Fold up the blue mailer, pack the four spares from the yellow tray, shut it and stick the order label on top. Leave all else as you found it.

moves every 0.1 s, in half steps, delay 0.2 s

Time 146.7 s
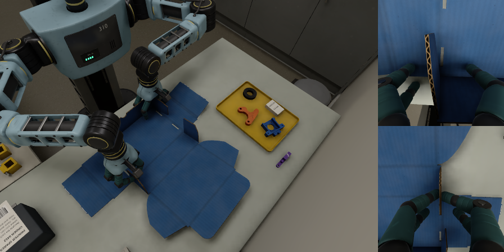C559 R465667309514598489434501425000t519493631i519506622m481529631r481471631e384627327 L475679380501600499437499422083t518549630i519449630m481453632r481547632e518627443

R453508539493502495500
R456516537495502495500
R458522536495500495500
R462528532496500497500e451504500
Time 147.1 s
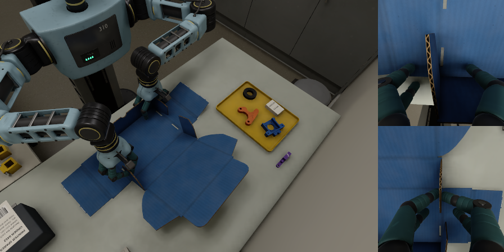C559 R460667313517598486434500424000t521494631i519506622m481529631r481470631e376627326 L475679380501600499437499423083t518549630i519449630m481453632r481547632e518627443

R465534529498500500500e462508500
R470538526e467508501
R474540522
R481538515
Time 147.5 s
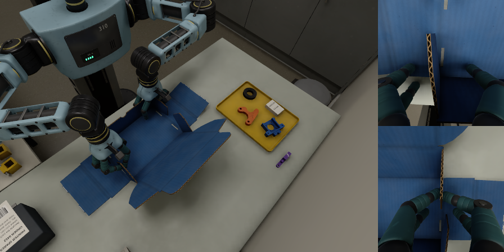C559 R455669318520596483434500424000t521495630i519507622m481529631r481470631e368628326 L475679380501600499437499423083t518549630i519450630m481453632r481547632e518627443

R486534510
R491526505
hold
R500512500
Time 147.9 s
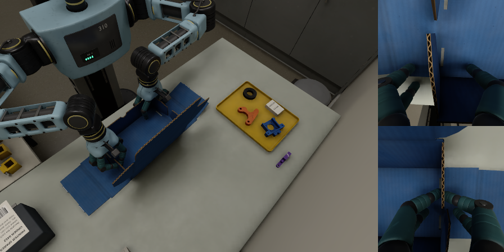C559 R451674322521596482435500424000t521496629i519509623m481529631r481470631e364630326 L475679380501600498437499423083t518549630i519450630m481453632r481547632e518627443

hold
hold
R502512500502502502500
R500516502502504502500
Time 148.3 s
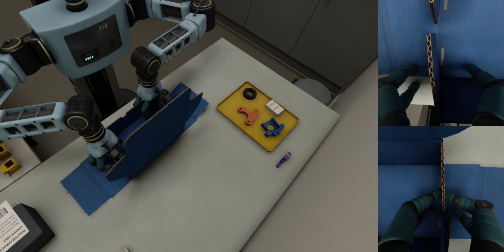C559 R450675322520596482434500425000t521497629i519510623m481529631r481470631e364630326 L475679380501600499437499423083t518549630i519450630m481453632r481547632e518627443

hold
hold
hold
R502510498502502502500
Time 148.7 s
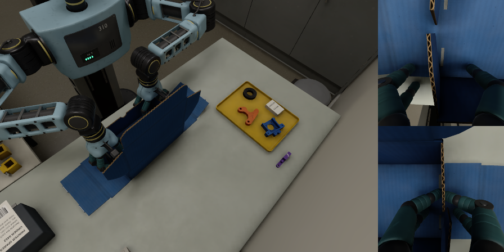C559 R450675322520596482434500425000t521497629i519510623m481529631r481470631e363631326 L475679380501600498437499423083t518549630i519450630m481453632r481547632e518627443

hold
hold
Rt497499501m500492501r500508500
Rt495498502m500491501r500510500
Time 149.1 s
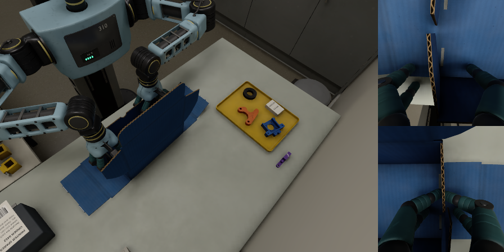C559 R450676323520596482433500426000t521497629i519510623m481529631r481470631e363631326 L475679380501600499437499423083t518549630i519450630m481453632r481547632e518627443

Rt494498502m500487498r500514498
R502506498t494504499m500486497r500514497
R502504500500500502500t497511495m500486496r500513496
Rt501518491m500488497r500512497
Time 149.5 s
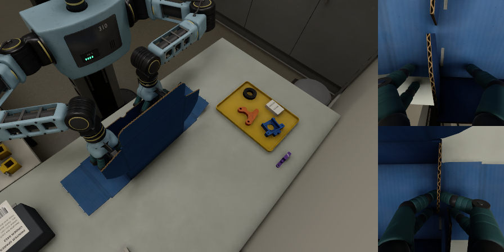C559 R450676322520596482433500426000t518491632i519504621m481523631r481477631e364631326 L475679380501600499437499423083t518549630i519449630m481453632r481547632e518627443

Rt505521489m500489497r500511497
Rt507524487m500489497r500510497
Rt503507497m500489496r500511496
Rt502511495m500489495r500511495
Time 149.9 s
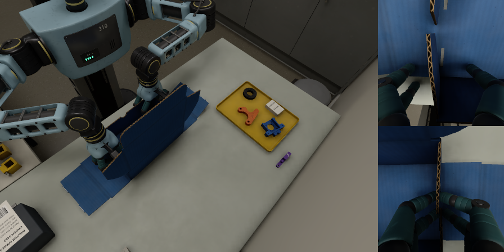C559 R450676322520596482433500426000t516490632i519503621m481509628r481492628e364631326 L475679380501600499437499423083t518549630i519449630m481453632r481547632e518627443

Rt501514492
Rt500520489
Rt500523487
Rt500523486
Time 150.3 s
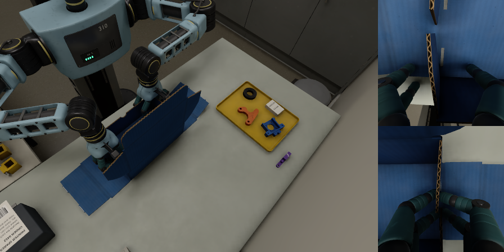C559 R450676322520596483433500426000t519490631i519503620m481508628r481493628e364631326 L475679380501600499437499423083t518549630i519449630m481453632r481547632e518627443

hold
hold
R500506500 Lt500497501i500505502m500504500
R500508500 L499512504t500490501i500515502m500513500r500490500
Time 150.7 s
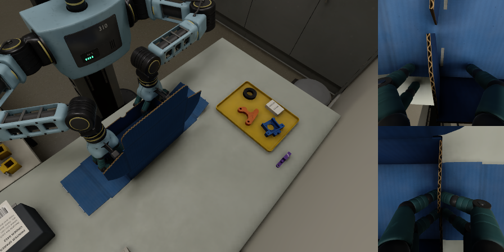C559 R450676322520596483433500426000t519492630i519505620m481507628r481493628e364631326 L475679380501600499437499423083t518549630i519449630m481453632r481547632e518627443

R500510500 L495478507t500480500i500530499m500528497r500475498
R500510500 L490438513t500470497i500545493m500540490r500460492
L488398512t500470494i500545488m500536482r500461488
R500508500 L496376512t500482494i500528489m500523484r500474490
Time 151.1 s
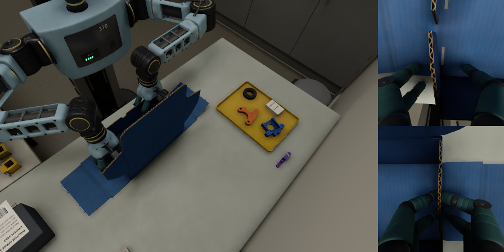C559 R450677322520596483433500426000t518493630i519505620m481507628r481493628e364631326 L474678380500600499437500422057t518537631i519464631m481470631r481533631e518627443

L534396518495502505500t500519498i500473498m500472498r500528500
L575426524490504511500t500514489i500464505m500479491r500521488
L606456531486504514500t500509486m500484491
L587478526t501496486m500496490r500503486
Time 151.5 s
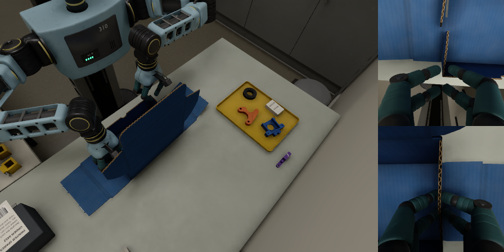C559 R450677322520596482433500426000t518493630i519505620m481507628r481493628e363631326 L474662382499600499437498422011t518519626i519492623m481492618r481510624e517620445

L552492516493502505500t500494491m500498496r500497491
Lt500498497m500500498r500499497
Lt500498498r500498497
L500500500500500500500t500497498i500512497m500506497r500495498
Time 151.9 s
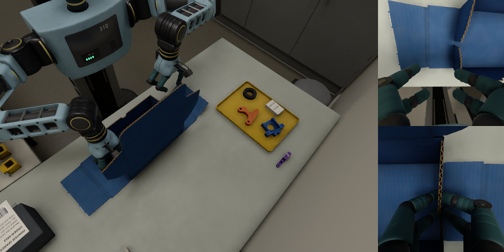C559 R450677322520596482433500426000t518493630i519505620m481507628r481493628e363631326 L489657386493599492436489424051t518525610i519458628m481474611r481526611e523623456

L500500500t500500499i500501498m500500499r500500499
Lt500500499i500513484m500500499r500500499
R500500500500500500500 Lt500501501r500501500
Li500509486m500499500
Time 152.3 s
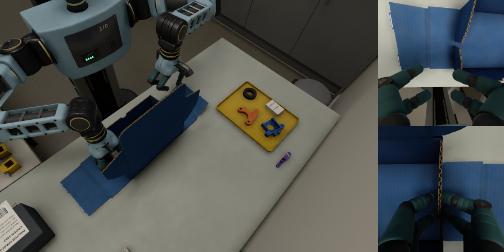C559 R450677322520596482433500426000t518493630i519505620m481507628r481493628e363631326 L489657386493599492436489424044t518524609i519463626m481477609r481523609e523623457

Li500506491
Lt500495497i500504500m500508496r500492496
Lt500489493i500513497m500515491r500485491
L500500502t500501500i500499501m500499501r500501501
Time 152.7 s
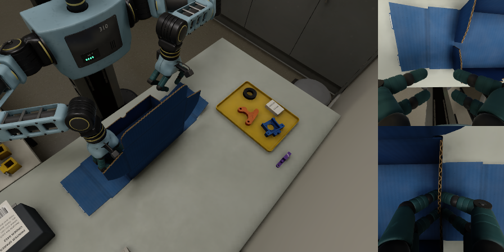C559 R450677322520596483433501426000t518493630i519505620m481507628r481493628e363631326 L489657386492599492436489424035t518524609i519473612m481476609r481524609e523623457

R498506500 L519506509498500502500t500504502i500499497r500506503
R498508500500500502500 L546516517493502505500
R498510500 L569524525489502508500
L582530529486504512500
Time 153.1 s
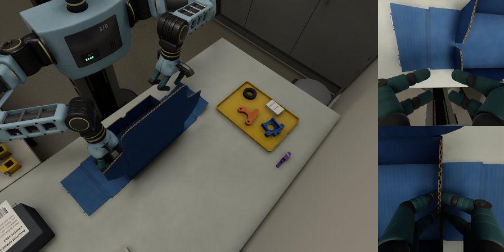C559 R450677322520596483433501426000t518493630i519505620m481507628r481493628e363631326 L489657386492599492436489424028t518522608i519477611m481481607r481519607e523623458

R498508500 L590542533486504512500
L596560534484504514500
L584582532482504513500
L563602524481502515500
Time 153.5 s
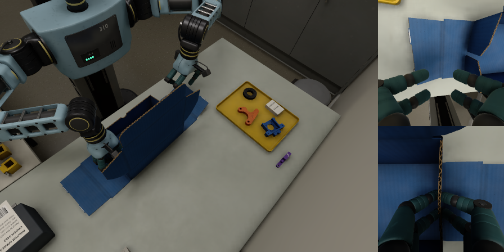C559 R450677322520596483433501426000t518493630i519505620m481507628r481493628e363631326 L503663390485598484436478426032t518524609i519476609m481476609r481524609e526629469

L536590514486500512500
L517558507
L506526503496500501500
hold
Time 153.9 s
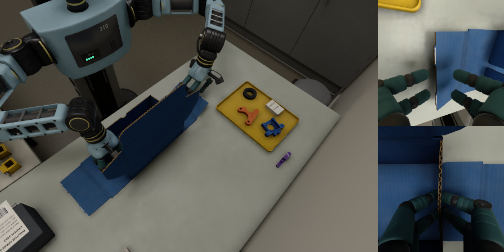C559 R450677322520596483433501426000t518493630i519505620m481507628r481493628e363631326 L513677394477594476437467430032t518524609i519476609m481476609r481524609e527638482

hold
hold
L492510497498500502500
L485518494495498505500
L478518484
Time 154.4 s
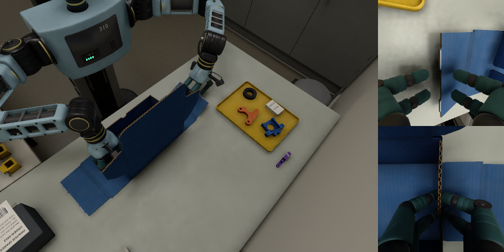C559 R450677322520596483433501426000t518493630i519505620m481507628r481493628e363631326 L513679394477594474437466430032t518524609i519476609m481476609r481524609e526639483

L472510475
L469496469
Re506502499 L469480467e503488466
L470456471499498496500
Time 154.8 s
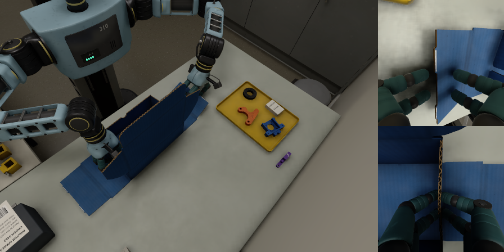C559 R450677322520596483433501426000t518493630i519505620m481507628r481493628e363631326 L511681392475593472438463430032t518524609i519476609m481476609r481524609e527640483

L470436473497498491500
L466422472498496488500
L463418468501496484500
L454420460503496482500
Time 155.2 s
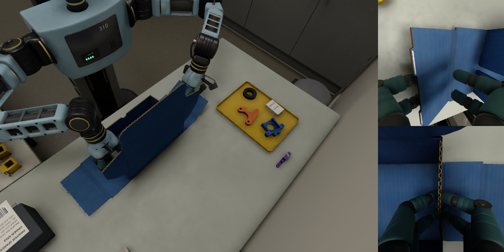C559 R450677322520596483433501426000t518493630i519505620m481507628r481493628e363631326 L506676387477593472438464430032t518524609i519476609m481476609r481524609e527638477

L447424453503496480500i500501500
L438432446503496478500
L433440439505496479500i500501500
L428452434505498479500e460442396
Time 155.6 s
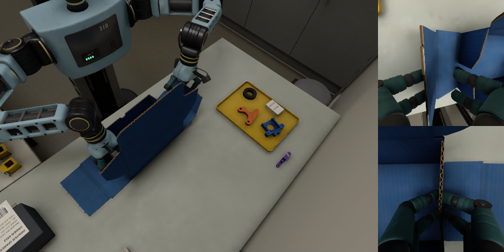C559 R450677322520596483433501426000t518493630i519505620m481507628r481493628e363631326 L500663381486595472437470429033t518524609i519475609m481475609r481524609e526631467

L424464429505498479500i500501500
L423480425505498483500
L425494423506498487500m500502499
L436512433508500489500
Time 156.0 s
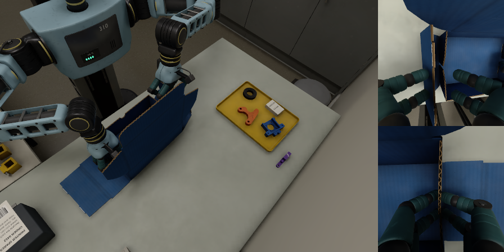C559 R450677322520596483433501426000t518493630i519505620m481507628r481493628e363631326 L489655371498597476435480427032t518524609i519476609m481475610r481524609e521622451

L448526445508500491500
L460536457508500491500
L471544469508500491500
L477548476508500491500
